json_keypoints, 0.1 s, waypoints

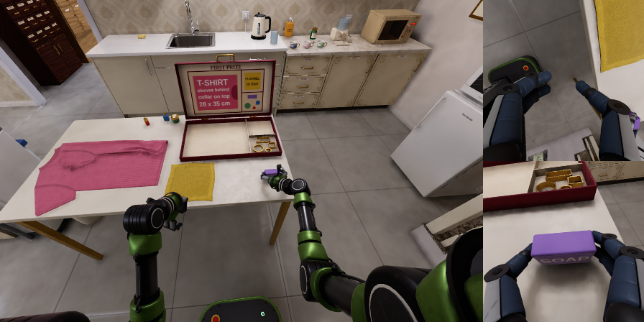R 707 -232 42, 84 -2 -55, -2 -100 0, 75, tips 0 -46 145, 12 46 147, -12 46 146. L 445 190 173, 17 0 -99, 89 -42 15, 37, tips 0 28 145, 12 -26 147, -12 -27 146. Base. Head -6 49. Camera 111 -8 847, 65 -6 -75, -10 -100 0
{"right": {"points": [606.8, -229.7, 107.6, 708.3, -184.4, 42.0, 706.0, -279.7, 41.8], "thumb": [0.0, -46.3, 145.0], "index": [11.5, 46.2, 146.6], "middle": [-11.5, 46.0, 146.5]}, "left": {"points": [424.4, 189.3, 291.0, 470.5, 177.7, 177.2, 419.2, 201.9, 168.4], "thumb": [0.0, 27.7, 145.5], "index": [11.5, -26.4, 146.6], "middle": [-11.5, -27.1, 146.5]}, "base": [0.0, 0.0, 0.000], "head": [-0.099, 0.851]}

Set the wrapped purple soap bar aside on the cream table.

{"right": {"points": [610.1, -230.1, 100.1, 711.4, -192.3, 34.4, 709.5, -272.6, 34.3], "thumb": [0.0, -36.8, 144.6], "index": [11.5, 37.6, 146.5], "middle": [-11.5, 37.3, 146.4]}, "left": {"points": [423.7, 189.3, 291.0, 470.5, 177.6, 177.4, 419.0, 201.6, 168.3], "thumb": [0.0, 27.9, 145.2], "index": [11.5, -26.3, 146.7], "middle": [-11.5, -27.1, 146.4]}, "base": [0.0, 0.6, 0.000]}
